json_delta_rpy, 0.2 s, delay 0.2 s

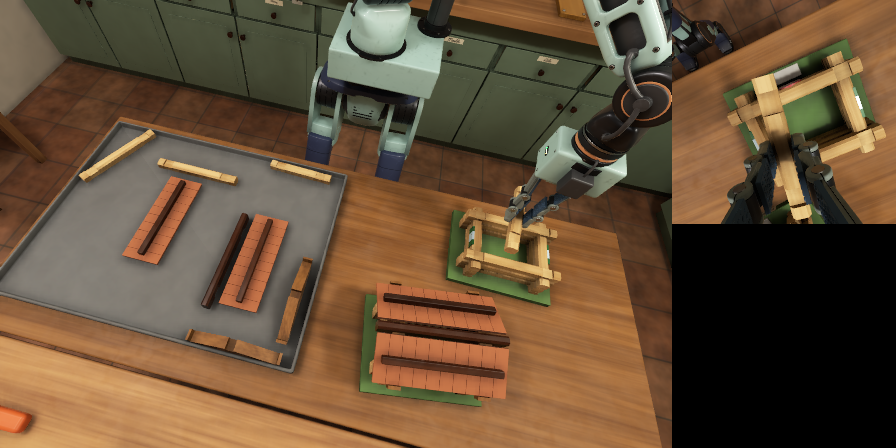R 431 355 158, 0 -1 -100, 16 99 -1, 19. Base. Camera 840 53 671, -49 -5 -87, -23 97 8

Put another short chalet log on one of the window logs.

{"arm": {"position": {"x": 3.1, "y": 31.6, "z": -14.4}, "rotation": {"roll": -0.3, "pitch": -0.2, "yaw": 2.6}, "grip": 0.00}}
